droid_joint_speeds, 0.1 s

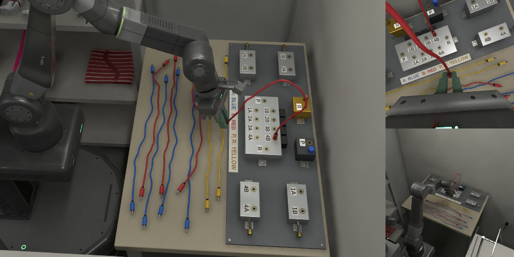R joints -3 31 82 -8 48 23, 633 -60 914, 33 -9 -94, -27 -96 0, 10. Torso joints 329. Base. Camera 584 -811 1948, -3 57 -82, 100 5 0

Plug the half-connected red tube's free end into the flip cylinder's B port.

[0.52, -0.10, 0.25, 0.36, -0.85, -1.02, 1.00, 0.000, 0.000, 0.000, 0.00]
